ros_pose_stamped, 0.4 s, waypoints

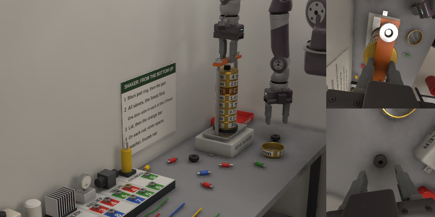R 316 -141 83, 0 0 -100, 75 66 0, 56. L 454 12 336, 1 0 -100, -100 2 -1, 27. Base. Camera -358 1722 776, 51 -80 -32, -85 -53 -1
right_pose: {position: {x: 0.3159, y: -0.1407, z: 0.0829}, orientation: {x: 0.411, y: 0.911, z: 0.000, w: 0.002}}
right_gripper: {position: 0.0564}
left_pose: {position: {x: 0.4542, y: 0.0116, z: 0.3358}, orientation: {x: -0.700, y: 0.714, z: -0.004, w: 0.001}}
left_gripper: {position: 0.0273}
base: {forward: 0.0000, left: 0.0000, turn_left: 0.000}

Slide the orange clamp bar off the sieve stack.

right_pose: {position: {x: 0.3157, y: -0.1408, z: 0.0829}, orientation: {x: 0.411, y: 0.911, z: 0.000, w: 0.003}}
left_pose: {position: {x: 0.4542, y: 0.0117, z: 0.3607}, orientation: {x: -0.700, y: 0.714, z: -0.004, w: 0.002}}
left_gripper: {position: 0.0192}
base: {forward: -0.0001, left: 0.0001, turn_left: 0.000}
